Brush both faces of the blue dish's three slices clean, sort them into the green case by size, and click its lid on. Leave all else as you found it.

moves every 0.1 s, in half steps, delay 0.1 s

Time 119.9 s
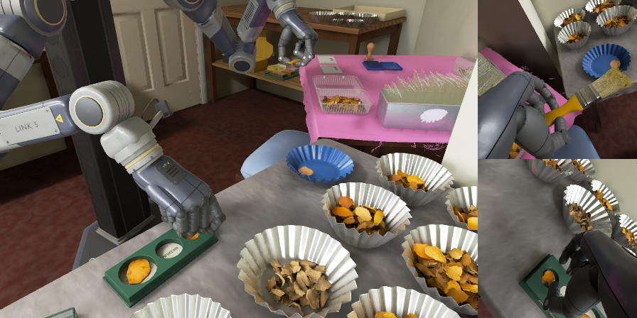C530 R482591355500600500593500463022t516522607i516574608m507543574r490541563l478540558e382563366 L535558466485597479420500560004t519467606i518442608m506455562r490457556l478458551e502568540

R562476544500482500500t499483516i499517517r499500502e562476462
R577486557500478500500t501487513i500509511e578482467
R583490563500476500500t502493507i500502504r500499501l501499501e587482473
R585490562500476500500i500500501r500499501e589480479 Lt499493497
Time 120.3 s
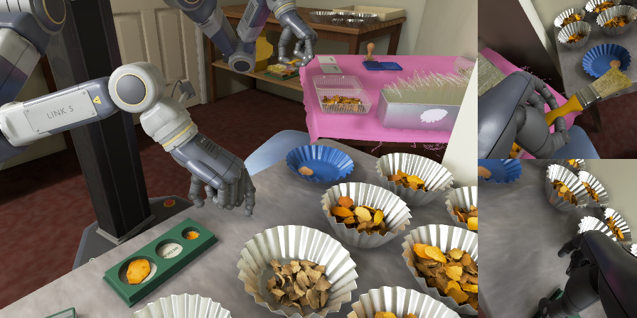C530 R498588366499600500598501478049t516503624i515591625m507543574r490541565l478540559e398558358 L535558466485597479420500560004t519467606i518442608m506455562r490457556l478458551e502568540

R585488562499476498500t501499501e592478487
R583488563499476498500t500499500r500500501e590478494
R583490563500476497500t498499500e590476501
R585490562500476497500e590474508
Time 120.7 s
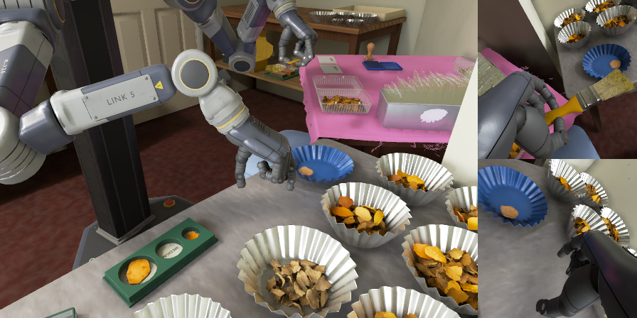C530 R517585380500600500600500496050t516503625i515591626m507543574r490540566l479539559e419553356 L535558466485597479420500560004t518467606i518442608m506455562r490457556l478458551e502568540

R583490563500476500500e591472515
R582490561500476500500e589472524
R580490558500478497500e583474528
R574490553500480497500
